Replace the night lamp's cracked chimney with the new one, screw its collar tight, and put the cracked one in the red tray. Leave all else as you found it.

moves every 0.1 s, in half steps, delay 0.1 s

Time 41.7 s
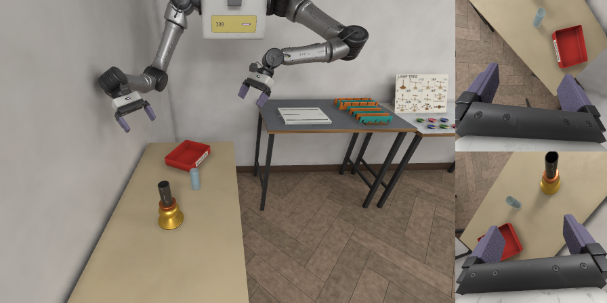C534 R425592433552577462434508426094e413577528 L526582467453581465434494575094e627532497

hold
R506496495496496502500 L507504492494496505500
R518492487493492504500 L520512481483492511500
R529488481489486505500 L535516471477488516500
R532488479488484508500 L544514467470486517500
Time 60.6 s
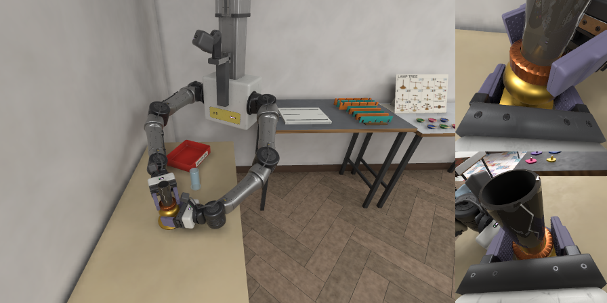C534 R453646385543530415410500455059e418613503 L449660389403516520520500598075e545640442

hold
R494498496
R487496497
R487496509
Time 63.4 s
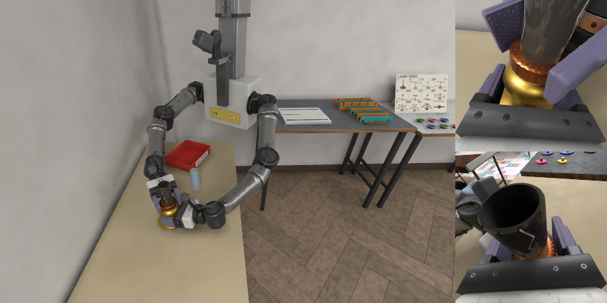C534 R455645382549529418414500449062e424617501 L449660389403516520521500598075e545640442

R466500539
R477498543
R501500524
R522500487e529492486
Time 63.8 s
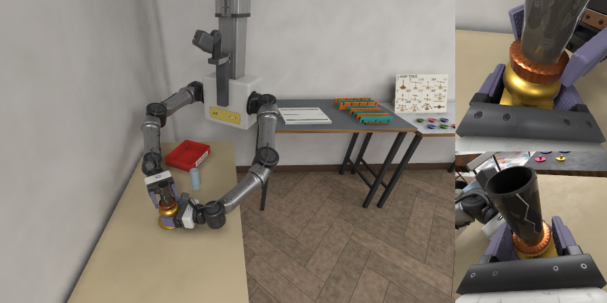C534 R451645388548529417414500450062e414615505 L449660389403516520520500598075e545640442

R533500459e577508466
R519498457e581518469
R496500478e542518486
R473500513
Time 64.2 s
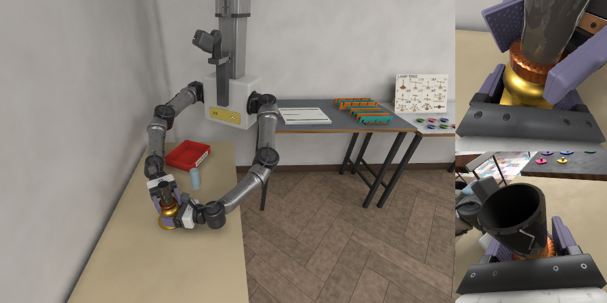C534 R455645382549529418414501449062e426617500 L449660389403516520521500598075e545640442

R465500542
R477500543
R500500522
R524500486
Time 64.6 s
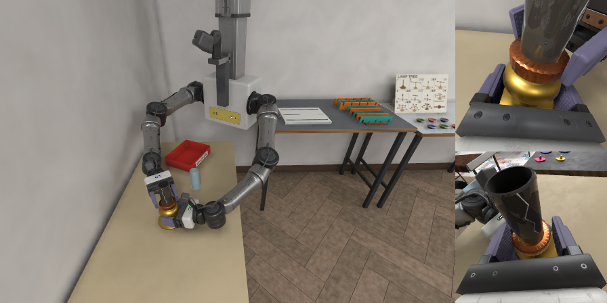C534 R451645388548529417414501450062e415614504 L449660389403516520521500598075e545640442

R533498459
R520500459
R496500479
R473500513
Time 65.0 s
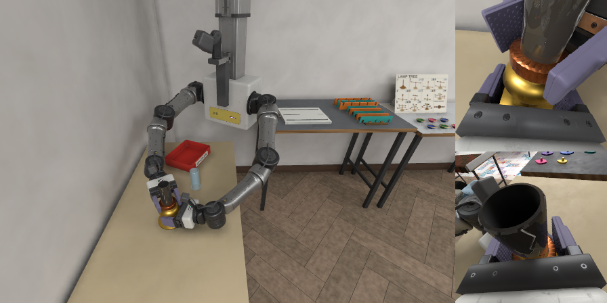C534 R455645382549529418414500449062e424617500 L449660389403516520521500598075e545640442

R466500539
R476498541
R498500523
R522500487
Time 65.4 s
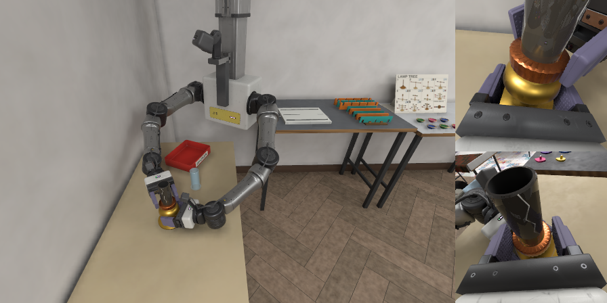C534 R451645388549529418414501449062e415615504 L449660389403516520520500598075e545640442

R533500459
R520500459
R496500479
R474500515
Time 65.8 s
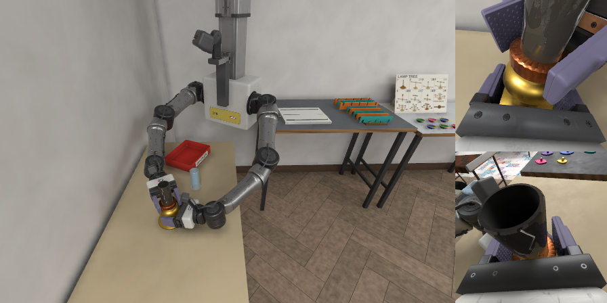C534 R455645382549529418414501449062e426617500 L449660389403516520521500598075e545640442

R464500540
R476498541
R500500522
R522500487
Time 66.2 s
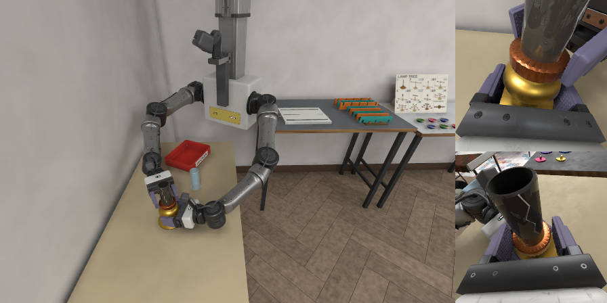C534 R451645388549529418414501449062e415615504 L449660389403516520520500598075e545640442

R533500459
R520500459
R496500479
R473500513
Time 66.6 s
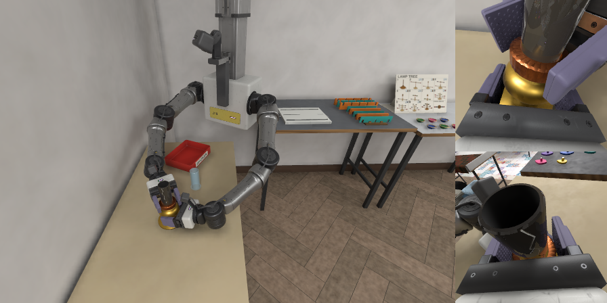C534 R455645382549529418414501449062e425618500 L449660389403516520521500598075e545640442

R466500539
R478500542
R501500524
R522500487
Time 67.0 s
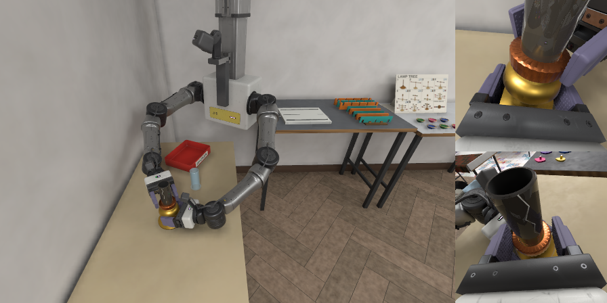C534 R451645388548529417414501450062e415615504 L449660389403516520521500598075e545640442

R532498457
R519500457
R496500479
R474500515
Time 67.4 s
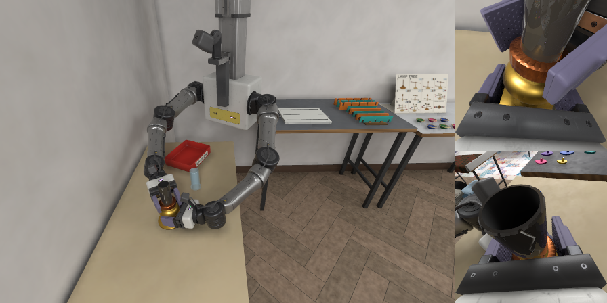C534 R455645382549529418414501449062e426618500 L449660389403516520521500598075e545640442

R464500540
R472500538
R488500521
R498500505
